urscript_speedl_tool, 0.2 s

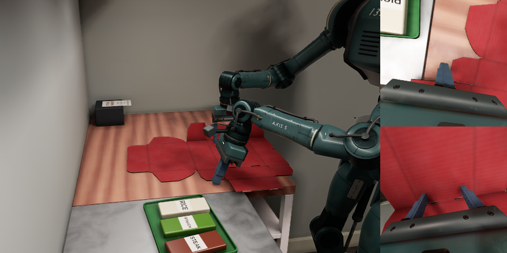R 135 493 1229, 0 100 0, -99 0 -17, 80. L 75 493 926, -35 93 -5, -14 0 99, 0. Base. Camera 508, 0 34 94, 100 0 0

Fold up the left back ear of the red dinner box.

speedl(in_tool([0.000, 0.000, 0.000, 0.00, 0.00, 0.00]), a=5) # right
rq_move(69) # right
speedl(in_tool([0.001, 0.041, 0.001, 0.00, 0.00, 0.00]), a=5) # left
rq_move(254) # left
set_base([0.000, 0.000, 0.00])
